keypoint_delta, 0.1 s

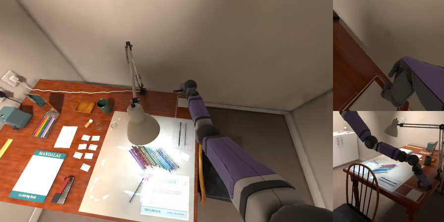R 119 796 563, 2 100 -9, -8 9 99, 1, tips 18 33 104, 18 62 105, 6 36 87, -9 31 78, -18 32 70. Base. Camera 842, 0 89 46, 100 0 0

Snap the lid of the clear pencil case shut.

R513508504498501511502499503t500500499i500500500m500501500r500499499l501500500 B500500500
